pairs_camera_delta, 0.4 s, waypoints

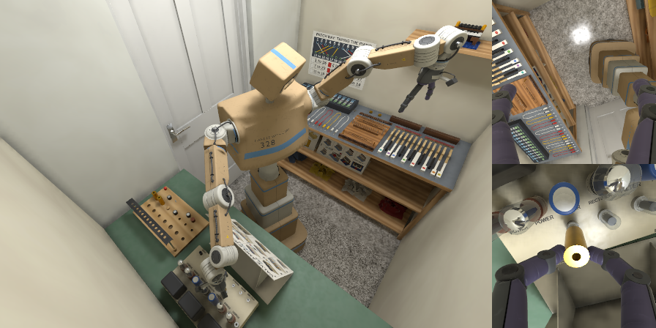R -102 510 987, 6 64 76, -44 -67 60, 19, tips 0 -16 145, 0 20 146. L 664 -240 929, 8 66 74, -88 39 -26, 126, tips 0 75 146, 0 -74 147. Base. Camera 1227, -7 -66 -74

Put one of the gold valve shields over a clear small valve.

R: position x=+2 y=+22 z=+24 rotation rx=-0.2 ry=+0.0 rz=-0.1 grip=-15 thumb thumb_x=+0 thumb_y=+34 thumb_z=-21 index index_x=+0 index_y=-52 index_z=-40 | L: position x=+0 y=+0 z=+0 | base forward=+0 left=+0 turn_left=+0.0
